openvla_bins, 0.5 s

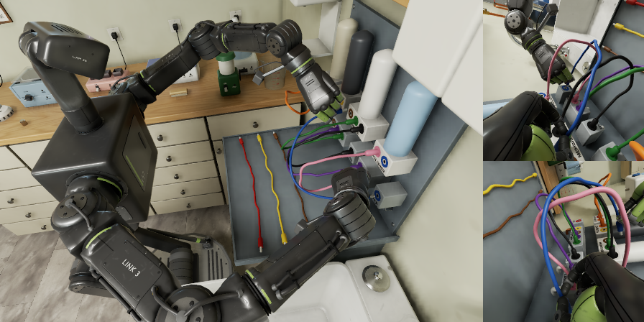R 281 86 639, 64 36 68, -14 -81 56, 0, tips 17 35 107, 19 51 108, 7 45 63, -11 43 55, -22 42 50. L 229 -118 673, 67 36 65, -13 -81 58, 0, tips 17 -35 107, 19 -50 109, 6 -45 63, -10 -43 56, -22 -42 51. Base. Camera 676, -9 -69 -72

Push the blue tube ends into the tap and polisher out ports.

138 128 128 129 131 126 0 128 128 128 128 128 128 128 128 128 128 128 128 128 128 128 128 128 128 128 128 128 0 128 128 128 128 128 128 128 128 128 128 128 128 128 128 128 128 128 128
